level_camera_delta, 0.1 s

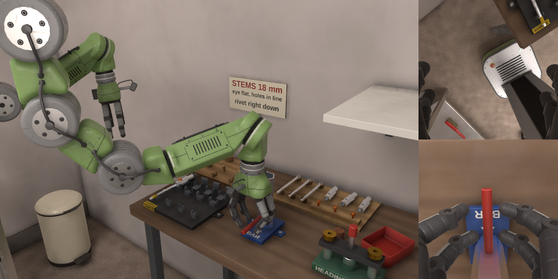R 88 549 789, -1 100 0, -76 0 65, 32, tips 18 -28 146, 18 20 146, -18 20 146, -18 -20 146. L -313 388 1097, 9 99 -5, 23 -7 -97, 126, tips 18 74 147, 18 -74 147, -18 -74 147, -18 74 147. Base. Camera 603, -1 37 93, 100 4 0

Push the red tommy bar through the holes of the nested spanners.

R500500500500500500509t500498500i500507501m500507501r500494501 L500500500 B500500500
